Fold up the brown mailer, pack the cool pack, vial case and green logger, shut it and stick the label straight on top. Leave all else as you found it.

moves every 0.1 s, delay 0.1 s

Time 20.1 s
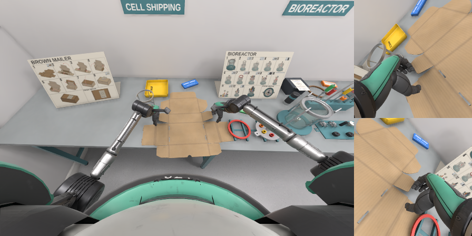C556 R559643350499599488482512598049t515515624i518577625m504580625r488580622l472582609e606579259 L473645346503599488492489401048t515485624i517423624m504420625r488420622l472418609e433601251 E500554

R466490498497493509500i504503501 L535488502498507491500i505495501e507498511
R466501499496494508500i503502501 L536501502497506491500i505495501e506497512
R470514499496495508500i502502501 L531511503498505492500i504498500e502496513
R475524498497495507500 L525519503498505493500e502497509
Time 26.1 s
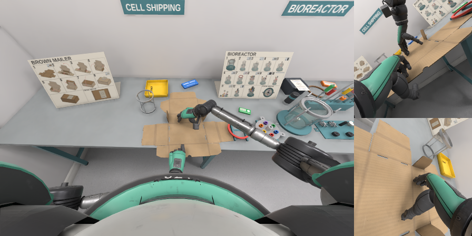C556 R519655345513599504411509545096t515487623i521606624m504603624r487607622l472604602e588585272 L508661297506589545489545411028t516483607i516423608m506456574r490460566l479460559e422599245 E500554

Rm500505501
Rm500506501 L499500502
hold
Rm499507502
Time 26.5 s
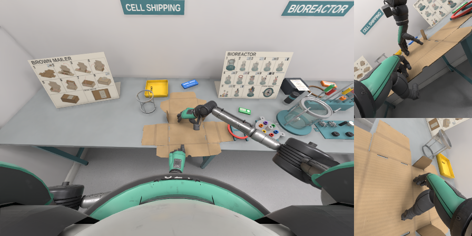C556 R519655345512599505411508545096t515487623i521606624m505603624r487607622l472604602e588585272 L507661297506589545489546412028t516483607i516423608m506456574r490460566l479460559e422599245 E500554

Rm499508502 L500500502
L500500503
Rm499509501
Rm499510500
R502512499
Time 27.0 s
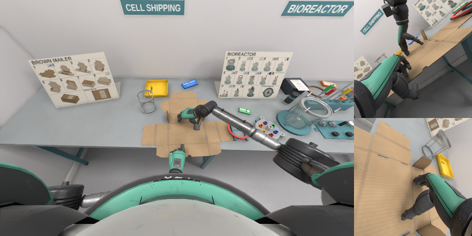C556 R519655345511599506411507545096t515487623i521606624m505603626r487607622l472604602e588585272 L507661298506589545489545412028t516483607i516423608m506456574r490460566l479460559e422599246 E500554

Rm498511499
Rm498512499 L499500506
Rm498513499 L499500517501500500500
L499498525502500500500
Rm498513499 L500492518504500499500
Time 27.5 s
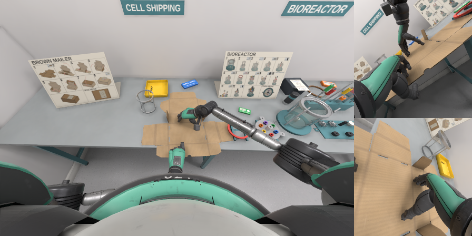C556 R519655345511599506411507545096t515487623i521606624m504604626r487607622l472604602e588585272 L507661302506588546489547412028t516483607i516423608m506456574r490460566l479460559e422599247 E500554

Rm499513498 L499487509506500499500
L499484503508500499500
Rm500510499 L499482503509500499500
Rm500507500 L500482503510500499500
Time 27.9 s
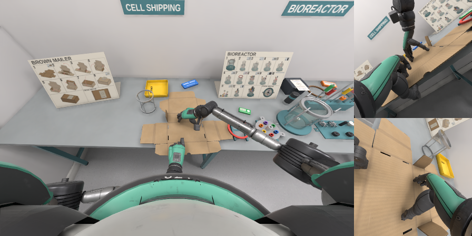C556 R519655345511599506411507545096t515487623i521606624m503610624r487607622l472604602e588585271 L507654305507582556490557418029t516483607i516423608m506456574r490460566l479460559e422599248 E500554

Rm500506500 L499483504511500498500
Rm500505500 L499485505512500498500
R501512499m501504500 L499486507511500499500e501499506
R503515498497500499500m501503501 L499488510509500499500
